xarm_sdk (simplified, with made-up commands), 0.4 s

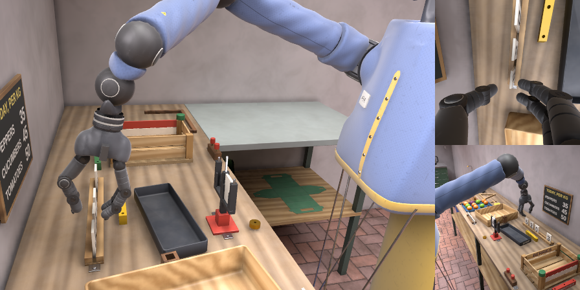R 873 253 129, 20 12 -97, -95 -20 -22, 39, tips 0 -31 176, 15 30 178, -15 29 178. Base. Camera 681 944 560, -9 -92 -38, -100 8 6
arm.set_servo_cartesian([872.8, 253.4, 129.4, -167.1, 4.4, -77.2])
arm.set_gripper_position(215)
arm.move_thumb(0.0, -31.5, 176.0)
arm.move_index(15.2, 29.8, 177.7)
arm.move_middle(-15.2, 29.3, 178.0)
base.move(0.0, 0.0, 0.0)

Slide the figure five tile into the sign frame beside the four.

arm.set_servo_cartesian([875.0, 252.3, 98.8, -178.2, 0.7, -77.6])
arm.set_gripper_position(153)
arm.move_thumb(0.0, -25.9, 176.0)
arm.move_index(15.2, 23.8, 177.7)
arm.move_middle(-15.2, 21.7, 178.0)
